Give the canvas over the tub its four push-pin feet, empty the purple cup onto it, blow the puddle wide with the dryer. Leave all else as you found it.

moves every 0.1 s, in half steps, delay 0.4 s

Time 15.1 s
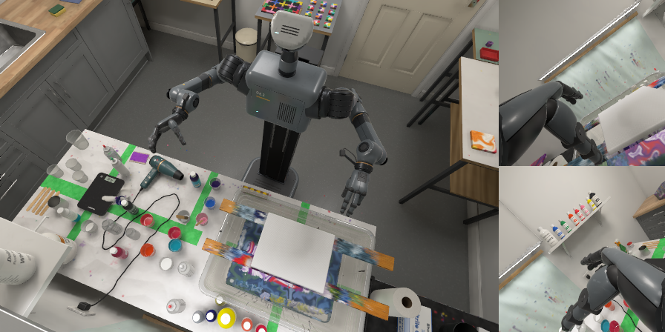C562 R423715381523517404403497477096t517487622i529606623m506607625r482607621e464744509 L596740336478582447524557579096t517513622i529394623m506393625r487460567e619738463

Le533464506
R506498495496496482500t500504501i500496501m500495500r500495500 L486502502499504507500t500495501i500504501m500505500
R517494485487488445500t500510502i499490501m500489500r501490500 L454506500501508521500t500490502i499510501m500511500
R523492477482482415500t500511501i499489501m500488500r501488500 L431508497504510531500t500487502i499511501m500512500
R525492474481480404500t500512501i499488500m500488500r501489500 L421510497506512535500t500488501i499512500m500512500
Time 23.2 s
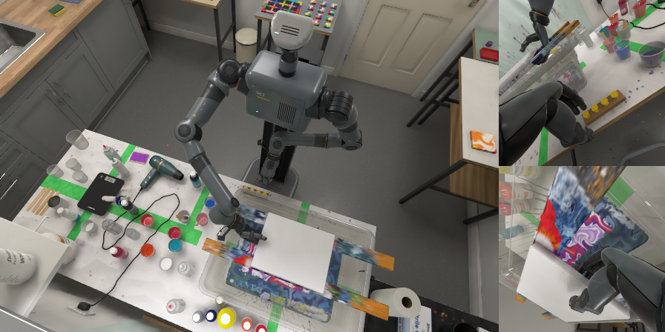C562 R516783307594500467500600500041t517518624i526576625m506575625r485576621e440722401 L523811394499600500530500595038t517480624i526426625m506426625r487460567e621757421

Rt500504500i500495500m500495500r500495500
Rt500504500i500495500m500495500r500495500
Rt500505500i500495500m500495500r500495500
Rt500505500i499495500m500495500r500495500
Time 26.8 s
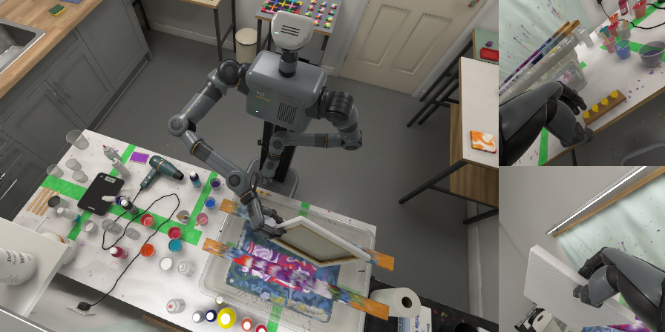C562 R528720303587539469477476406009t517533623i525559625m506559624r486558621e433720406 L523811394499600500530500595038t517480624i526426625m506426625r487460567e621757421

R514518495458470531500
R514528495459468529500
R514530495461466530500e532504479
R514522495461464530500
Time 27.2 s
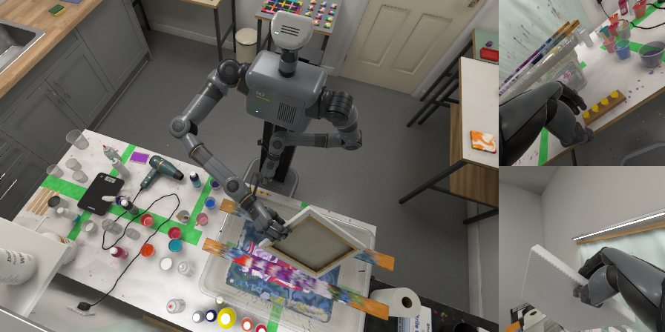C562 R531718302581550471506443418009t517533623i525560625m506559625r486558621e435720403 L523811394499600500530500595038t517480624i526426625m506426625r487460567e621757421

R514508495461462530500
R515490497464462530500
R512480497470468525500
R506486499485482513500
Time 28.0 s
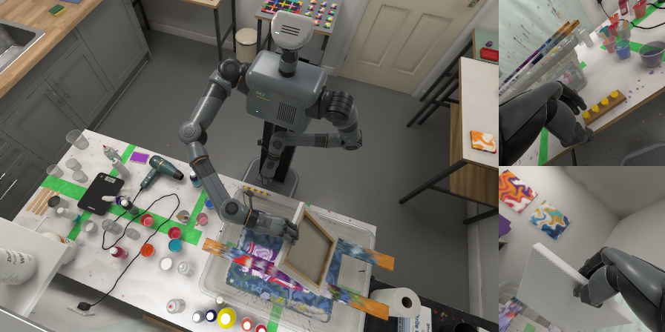C562 R537723299567570476566429475009t517534623i525560625m506559625r486558621e447712391 L523811394499600500530500595038t517480624i526426625m506426625r487460567e621757421

hold
R503506500498498499500
R504528498496494495500
R505544496496492492500
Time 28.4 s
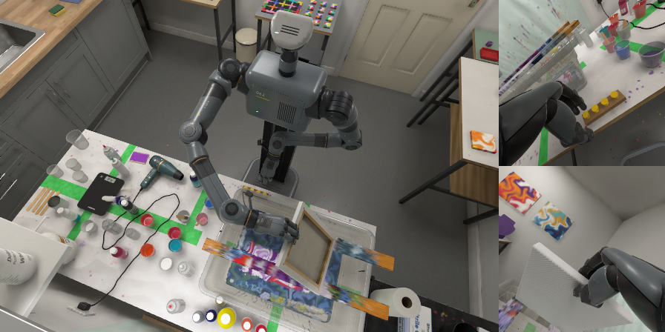C562 R537723299566571476566429476009t517534623i525560625m506559625r486558621e448711391 L523811394499600500530500595038t517480624i526426625m506426625r487460567e621757421

R505542496498492493500
R504528498498496496500t510550465i497465480m500482490
hold
R500502503
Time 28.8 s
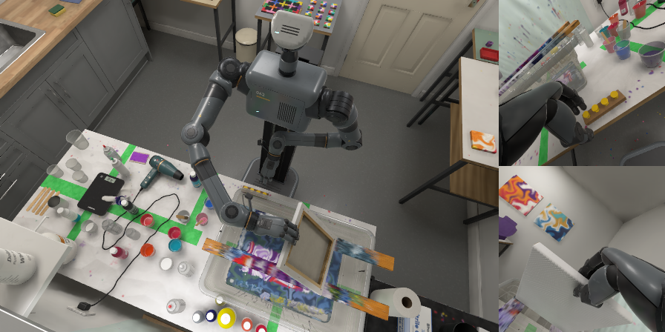C562 R537727299568569477566428479009t517534623i525560625m506559625r486558621e450713390 L523811394499600500530500595038t517480624i526426625m506426625r487460567e621757421

hold
hold
R481524505502502501500t505534484i498478490m500489495r500495498
R463548512502504504500t501506498i500496499m500498499r500499500
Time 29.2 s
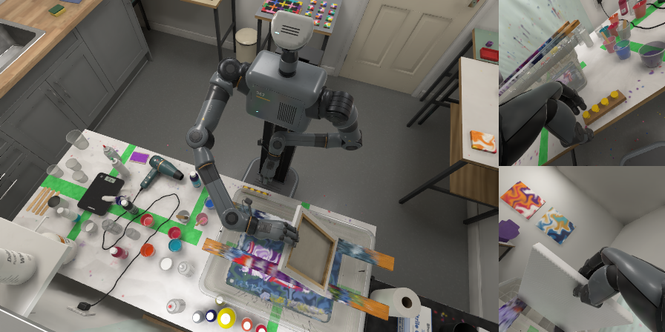C562 R538732299571567478565426481009t518534623i525560625m506559625r486558621e454717390 L523811394499600500530500595038t517480624i526426625m506426625r487460567e621757421

R458558515502504504500t500499500i500501500m500501500r500501500
R462560513502506504500t500500499i500502500m500502500r500502500
R467562510504506505500t500501499i500503500m500503500r500503500
R470564509504508508500t500500499i500503500m500503500r500503500
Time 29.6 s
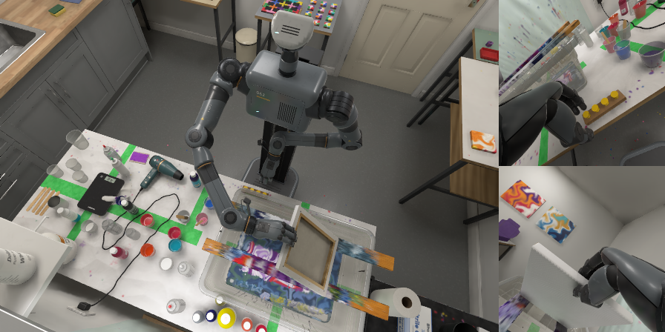C562 R534738300569569477566427480011t518532623i525560625m506559625r486558621e451719392 L523811394499600500530500595038t517480624i526426625m506426625r487460567e621757421

R475566509504508508500t500496500i501507500m500507500r499507500
R477566510502508507500t500490500i501511500m500513500r499512500
R479566507502506507500t500484500i501515500m500516500r499513500
R484568505504504505500t499480500i501514500m500515500r499514500
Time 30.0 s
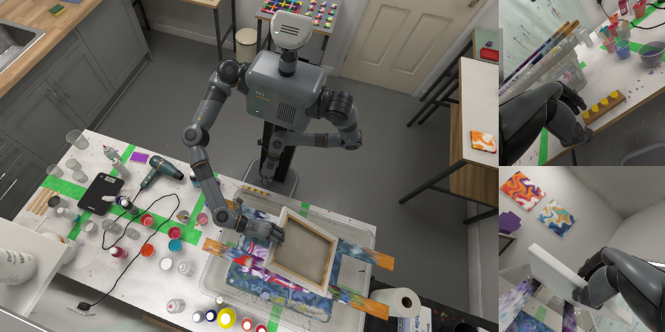C562 R527750303566571476567430476017t518529623i525562625m506562625r486560621e448724396 L523811394499600500530500595038t517480624i526426625m506426625r487460567e621757421

R488568503502504504500t499483499m500509500r499511500
R490566503502504504500t499489499
R496556502t500496499
R497548500500502503500t500501500
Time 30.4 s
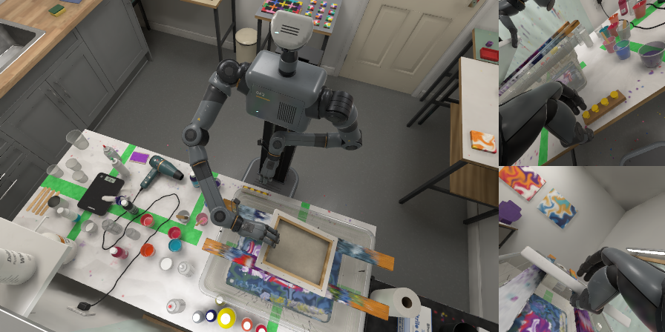C562 R522765304561575474569434471043t517516623i526575625m506576625r485573621e446729401 L523811394499600500530500595038t517480624i526426625m506426625r487460567e621757421

R500540500500502503500t500504500
R494536501500502503500t500507501
R481524505t500507501
R463508512t500506501
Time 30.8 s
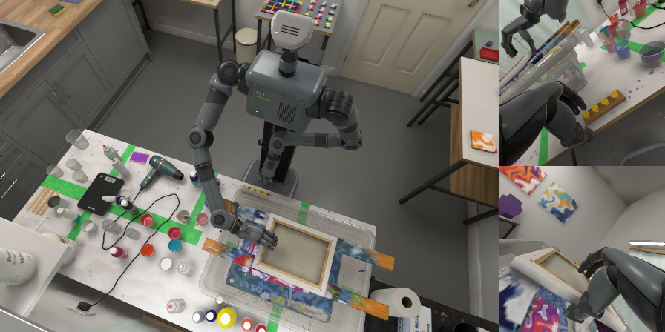C562 R520779305559577474570436468063t516502622i527582625m506582625r484582621e450734402 L523811394499600500530500595038t517480624i526426625m506426625r487460567e621757421

R451480518
R447456519
R452434519
R458420518
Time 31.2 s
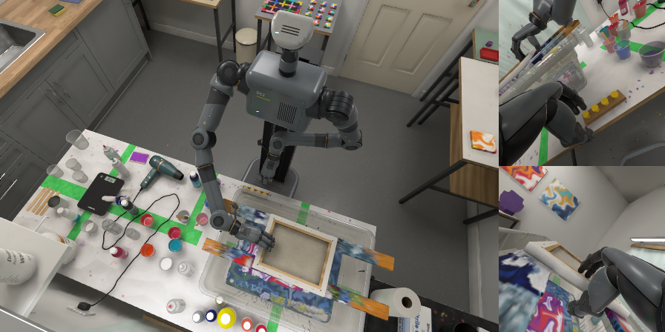C562 R517785306557578473571437468057t517509623i527582625m506582625r484582621e452736403 L523811394499600500530500595038t517480624i526426625m506426625r487460567e621757421

R448432525
R432452536
R418466543
R413474546
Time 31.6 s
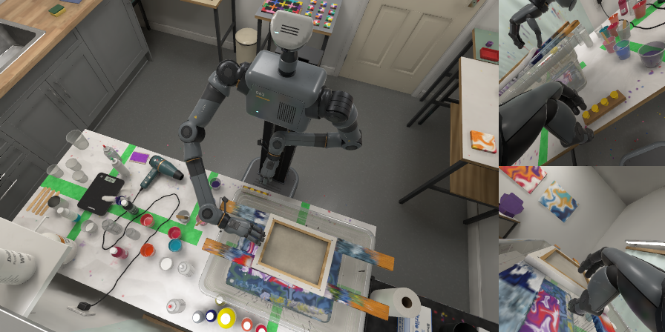C562 R506774310557578473570437468055t517511624i527582625m506583625r484582621e441732408 L523811394499600500530500595038t517480624i526426625m506426625r487460567e621757421

R410478547
R412476545
R412478545502500501500
R412478545
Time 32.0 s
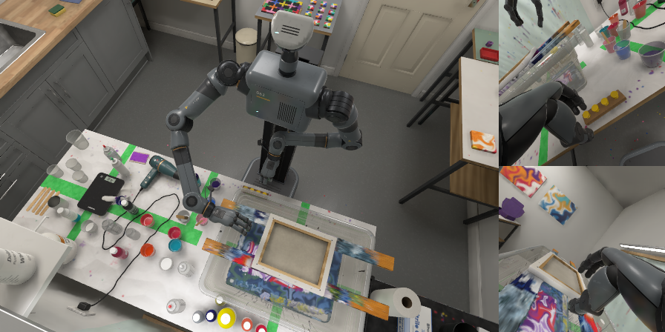C562 R491763318557578473571437468055t517511624i527582625m506583625r484582621e427726417 L523811394499600500530500595038t517480624i526426625m506426625r487460567e621757421

R410476547
R410476547
R412478545
R412478545
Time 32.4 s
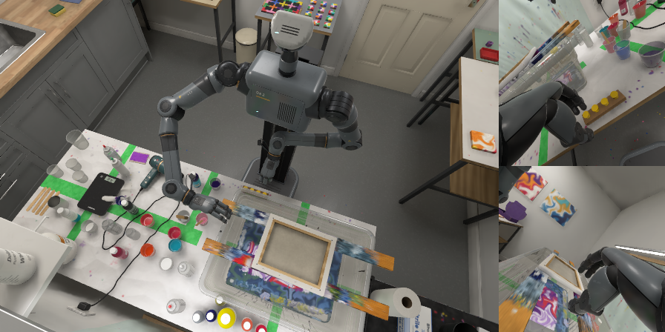C562 R469758330556578473571437467055t517511624i527582625m506583625r484582621e416719432 L523811394499600500530500595038t517480624i526426625m506426625r487460567e621757421

R412478545
R417478542501500498500
R449488526
R483496509
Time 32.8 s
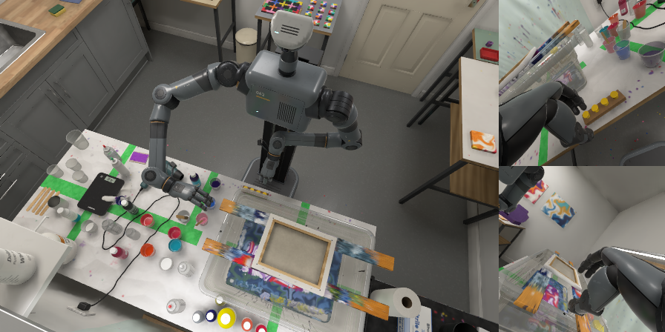C562 R449752341556578472571437468055t517511624i527582625m506583625r484582621e412713442 L523811394499600500530500595038t517480624i526426625m506426625r487460567e621757421

hold
hold
hold
hold
